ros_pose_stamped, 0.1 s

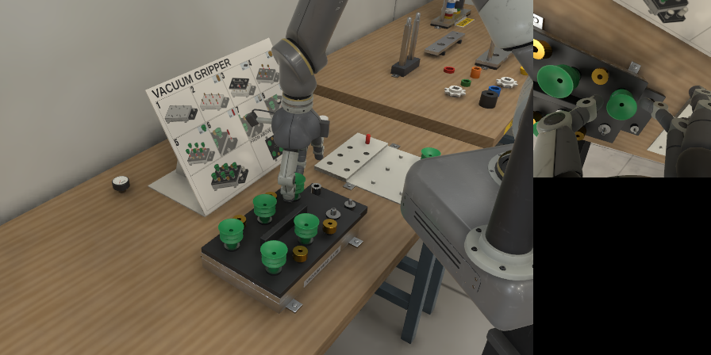R 429 245 896, 1 0 -100, 84 -55 1, 63, tips 0 -44 176, 30 112 166, 0 42 178, -30 112 166. Base. Camera -410 556 1510, 79 -24 -56, -28 -96 0
pose: {position: {x: 0.4285, y: 0.2446, z: 0.8963}, orientation: {x: 0.879, y: 0.476, z: 0.003, w: 0.003}}
gripper: {position: 0.0627}
thumb: {thumb_x: 0.0000, thumb_y: -0.0444, thumb_z: 0.1756}
index: {index_x: 0.0303, index_y: 0.1124, index_z: 0.1662}
middle: {middle_x: 0.0000, middle_y: 0.0416, middle_z: 0.1783}
ring: {ring_x: -0.0303, ring_y: 0.1125, ring_z: 0.1662}
base: {forward: 0.0000, left: 0.0000, turn_left: 0.000}

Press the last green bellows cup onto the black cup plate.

pose: {position: {x: 0.4298, y: 0.2378, z: 0.9203}, orientation: {x: 0.879, y: 0.477, z: 0.002, w: 0.004}}
gripper: {position: 0.0648}
thumb: {thumb_x: 0.0000, thumb_y: -0.0455, thumb_z: 0.1753}
index: {index_x: 0.0303, index_y: 0.1225, index_z: 0.1589}
middle: {middle_x: 0.0000, middle_y: 0.0421, middle_z: 0.1780}
ring: {ring_x: -0.0303, ring_y: 0.1225, ring_z: 0.1589}
